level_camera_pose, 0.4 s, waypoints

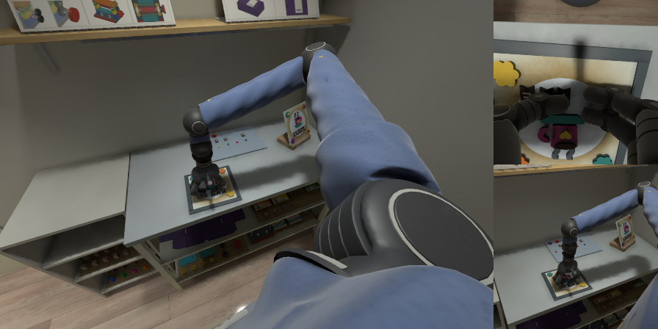R -172 670 515, -3 100 -2, -94 -4 -33, 16, tips 0 -20 159, 15 18 160, -15 18 161. Camera 1490, 0 69 72, 100 0 0
R457667379497600498406496467016t500500500i500500500m500500500

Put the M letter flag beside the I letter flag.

R461659391496600498406496467021t500498500i500503500m500503499
